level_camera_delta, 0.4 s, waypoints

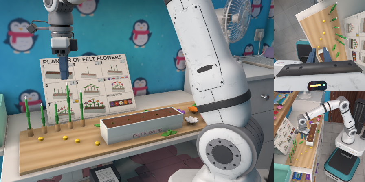R -232 183 723, 0 100 -1, -15 1 99, 24. Base. Camera 454, 0 31 95, 100 -1 0

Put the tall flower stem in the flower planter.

R465542625501496501500 B500500500
